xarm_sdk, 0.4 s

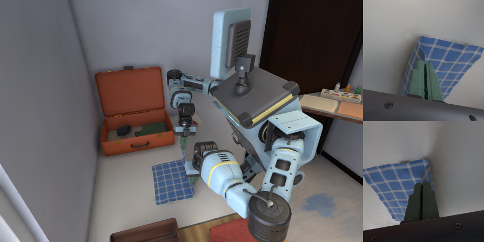R 370 -120 92, 18 23 -96, -98 1 -18, 2. L 394 132 93, 17 -24 -96, 98 0 17, 2. Base. Camera 583 745 773, -20 -84 -50, -97 26 -3
right.set_servo_cartesian([369.7, -120.0, 92.3, -169.2, 13.4, -88.3])
right.set_gripper_position(12)
left.set_servo_cartesian([393.5, 131.6, 93.0, 169.8, 13.6, 87.7])
left.set_gripper_position(12)
base.move(0.0, 0.0, 0.0)

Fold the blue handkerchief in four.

right.set_servo_cartesian([401.5, -119.7, 94.4, -176.4, 13.7, -90.0])
right.set_gripper_position(0)
left.set_servo_cartesian([419.4, 131.8, 94.8, 176.3, 14.0, 89.2])
left.set_gripper_position(2)
